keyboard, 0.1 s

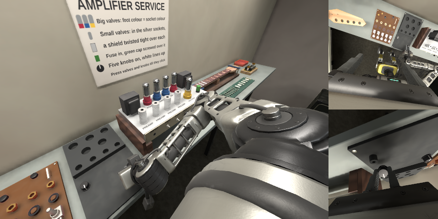R -125 461 243, -46 74 50, -77 -6 -63, 24. L -351 -81 22, 0 100 0, 67 0 74, 110. Base. Head -48 38. Camera 497, 0 61 79, 100 0 0

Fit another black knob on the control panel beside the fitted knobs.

R> d14 f1 w9 i3 j2 x24
